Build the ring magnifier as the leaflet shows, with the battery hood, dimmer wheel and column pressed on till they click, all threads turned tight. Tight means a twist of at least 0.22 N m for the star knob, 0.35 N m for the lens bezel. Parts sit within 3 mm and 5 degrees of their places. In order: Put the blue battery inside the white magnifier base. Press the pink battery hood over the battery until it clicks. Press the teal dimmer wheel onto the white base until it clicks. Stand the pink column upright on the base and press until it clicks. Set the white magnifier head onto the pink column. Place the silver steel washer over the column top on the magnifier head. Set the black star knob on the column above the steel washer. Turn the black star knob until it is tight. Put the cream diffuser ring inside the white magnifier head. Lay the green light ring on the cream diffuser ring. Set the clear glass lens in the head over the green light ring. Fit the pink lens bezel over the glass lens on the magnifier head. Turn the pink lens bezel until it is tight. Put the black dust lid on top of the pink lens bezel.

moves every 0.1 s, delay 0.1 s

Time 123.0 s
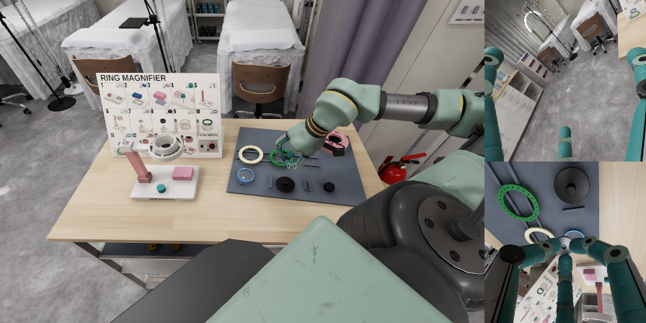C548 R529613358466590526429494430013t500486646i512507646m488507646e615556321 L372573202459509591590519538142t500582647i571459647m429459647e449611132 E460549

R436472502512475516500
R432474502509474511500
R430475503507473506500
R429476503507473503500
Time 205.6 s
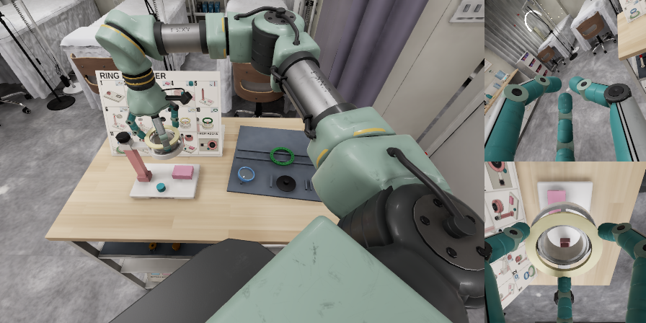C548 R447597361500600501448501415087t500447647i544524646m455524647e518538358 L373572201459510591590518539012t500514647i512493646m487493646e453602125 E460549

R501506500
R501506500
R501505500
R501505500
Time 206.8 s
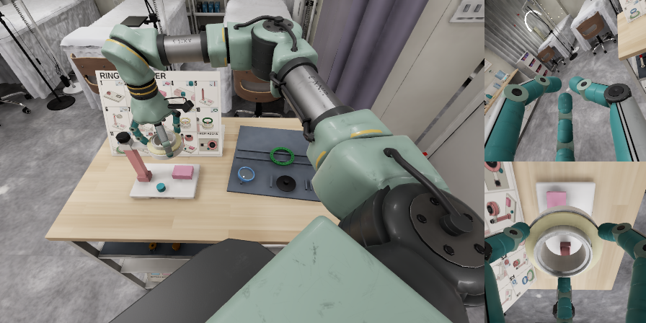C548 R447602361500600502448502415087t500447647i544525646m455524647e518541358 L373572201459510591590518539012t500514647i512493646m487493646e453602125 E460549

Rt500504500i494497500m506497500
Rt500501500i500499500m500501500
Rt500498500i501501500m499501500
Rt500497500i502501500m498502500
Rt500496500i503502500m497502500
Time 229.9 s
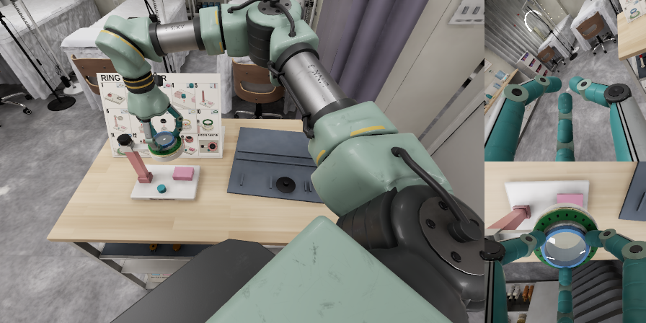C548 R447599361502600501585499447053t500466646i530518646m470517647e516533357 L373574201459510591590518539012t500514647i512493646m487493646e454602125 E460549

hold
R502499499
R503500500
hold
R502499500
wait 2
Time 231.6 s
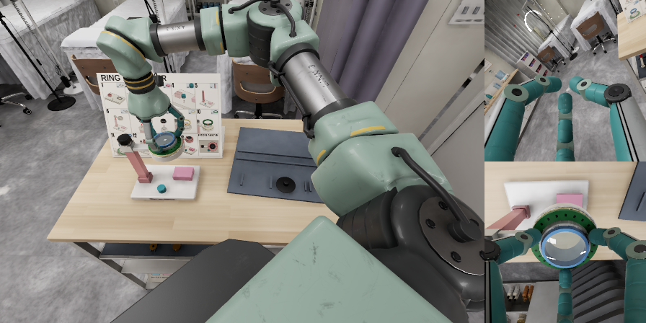C548 R447599361502600501585499447065t500459647i535520647m465520647e516533357 L373574201459510591590518539012t500514647i512493646m487493646e454602125 E460549

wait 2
R502496500
R502491500
R504480500
R511471501501499502500
R531466506504498508500
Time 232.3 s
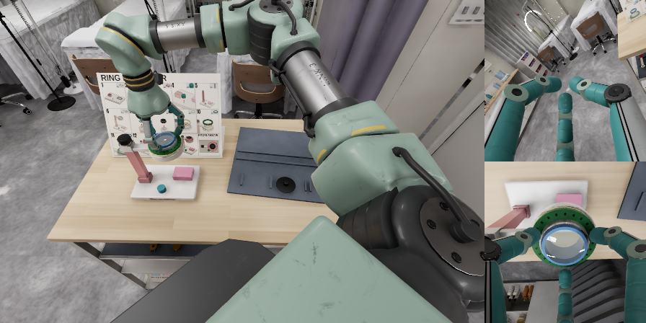C548 R448596361502600501585499447065t500459647i535520647m465520647e518530356 L373574201459510591590518539012t500514647i512493646m487493646e454602125 E460549

R554468511507497514500t500496500i503502500m497502500
R571475515511496520500t500488500i511506500m489506500
R579484517516495524500t500480500i517510500m482510500
R581492517521495525500t500479500i519511500m481511500
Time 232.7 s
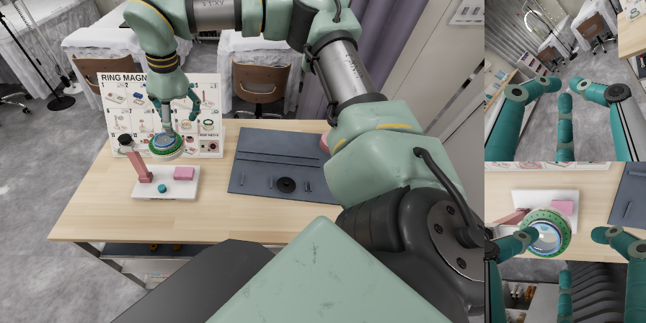C548 R465586366486598510585518451079t500452647i541523647m459524647e549530359 L373574201459510591590518539012t500514647i512493646m487493646e455602125 E460549

R581497517525495524500
R581501517526495518500
R581504517526496512500
R580506518522497503500
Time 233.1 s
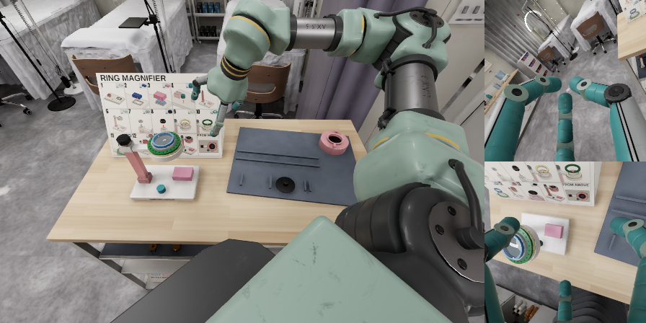C548 R490585373460585535579551466115t500434647i557533647m443533647e588542347 L373574201459510591590518539012t500514647i512493646m487493646e453602125 E460549

R580509520518498495500
R579511521515498489500
R578514522513499487500
R577516522511499486500e538521453
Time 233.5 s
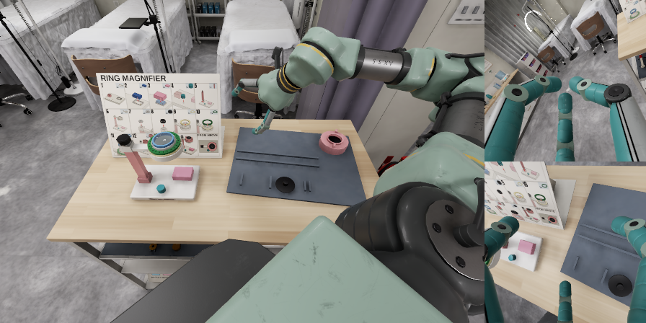C548 R517588380462577551582553481116t500434647i557533647m443533647e608551330 L372574201459510591590518539012t500514647i512493646m487493646e453602125 E460549

R577519523510499486500e533522454
R576522523507499485500
R574524523503498484500
R571527523495498482500
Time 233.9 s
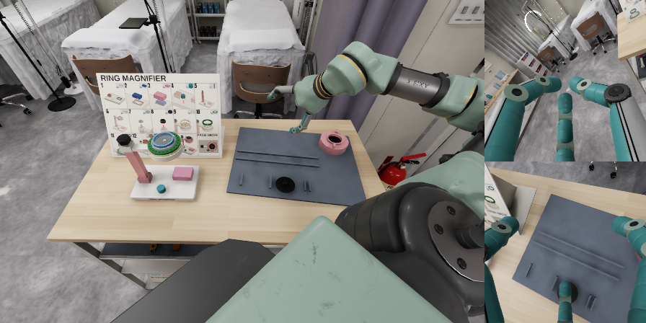C548 R546596390476577559591539487116t500434647i557533647m443533647e618557316 L372574201459510591590519539012t500514647i512493646m487493646e453602126 E460549

R568527524487497482500
R562529524479497483500e493491513
R556529523474496485500e485491526
R550530522472496488500
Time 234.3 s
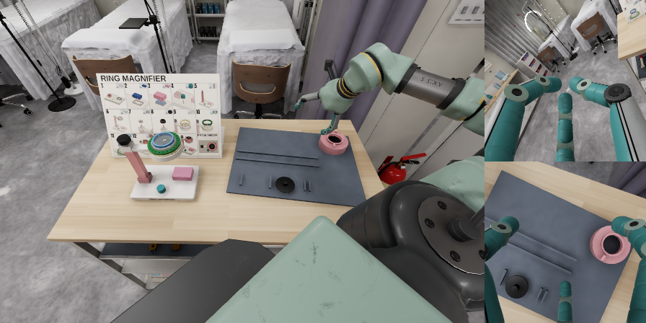C548 R569607398490591541597517485116t500434647i557533647m443533647e617555318 L372574201459510591590519539012t500514647i512493646m487493646e453603126 E460549

R546531520472496490500
R542533519475497493500
R539535518478497495500
R533537516484497496500
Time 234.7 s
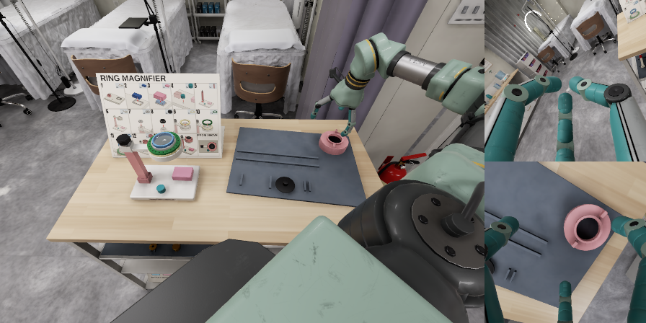C548 R584618403498599511599504487116t500434647i557533647m443533647e608552331 L372574201459510591590519539012t500514647i512493646m487493646e453602125 E460549

R527537513488498497500
R519534508494498498500
R511528504497499499500
R505517501
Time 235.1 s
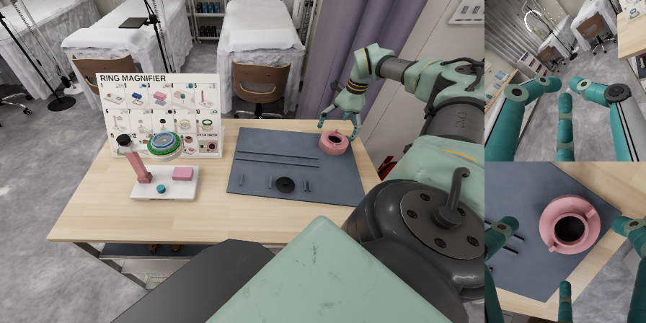C548 R591630406500600500599500489116t500434647i557533647m443533647e599553339 L372574201459510591590519539012t500514647i512493646m487493646e453602125 E460549

R502508499
hold
R500499499
hold
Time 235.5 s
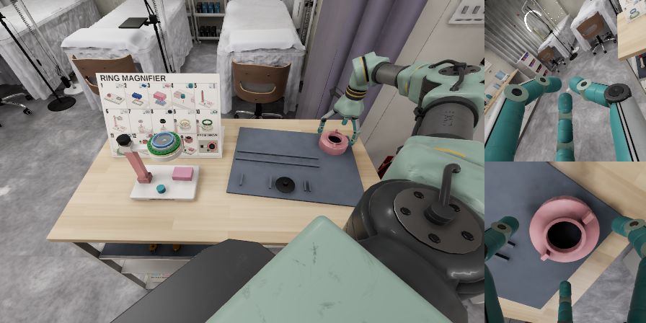C548 R592633407500600500599500489116t500434647i557533647m443533647e598554340 L372574201459510591590518539012t500514647i512493646m487493646e453602125 E460549

hold
R500507499
R499516499
R499524498
R500526498
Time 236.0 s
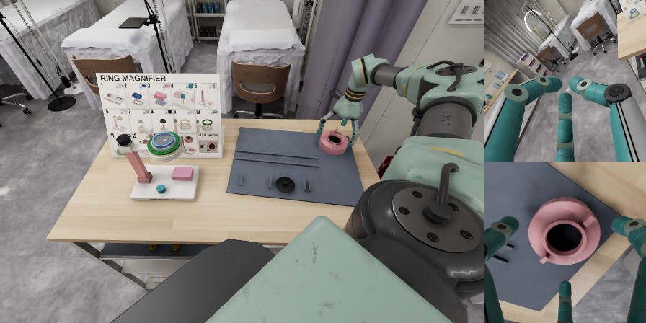C548 R591637407500600500599500489116t500434647i557533647m443533647e597555341 L372574201459510591590519539012t500514647i512493646m487493646e453602125 E460549

R500523499
R500518499
R500510499
hold
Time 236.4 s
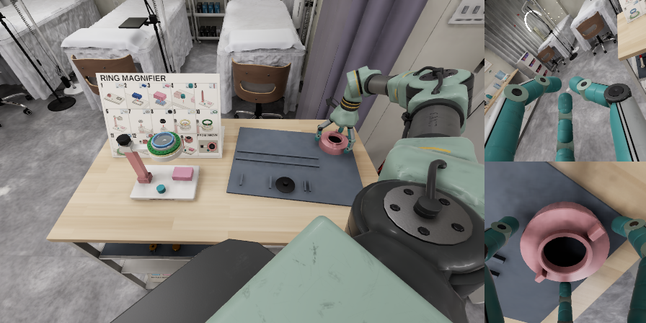C548 R591645407500600500599500489116t500434647i557533647m443533647e594558343 L372574201459510591590519539012t500514647i512493646m487493646e453602125 E460549

hold
Rt500506500i497498500m503498500
Rt500514500i490494500m510494500
Rt500512500
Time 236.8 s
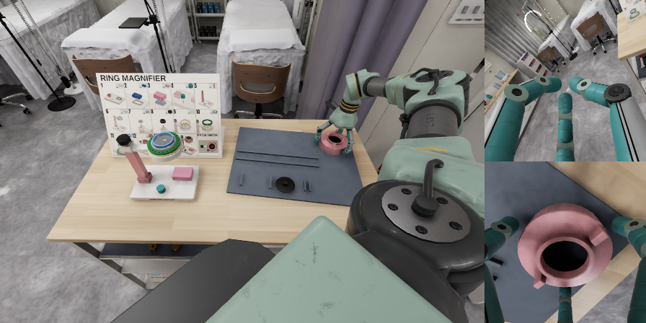C548 R591646407500600500599500489107t500440647i554531647m446531647e594558343 L372574201459510591590519539012t500514647i512493646m487493646e453602125 E460549

Ri491495500m509495500
Rt500498500i495497500m505497500
Rt500505500i487493500m513492500
Rt500511500i481490499m519489499
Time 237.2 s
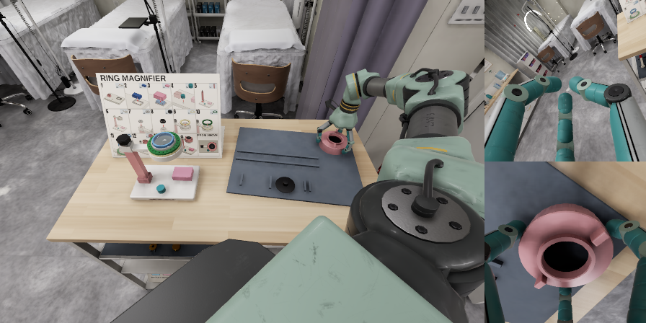C548 R591646407500600500599500489101t500442647i551528647m449529647e594558343 L372574201459510591590519539012t500514647i512493646m487493646e453602125 E460549

hold
Rt500512500
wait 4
R499497498
hold
hold
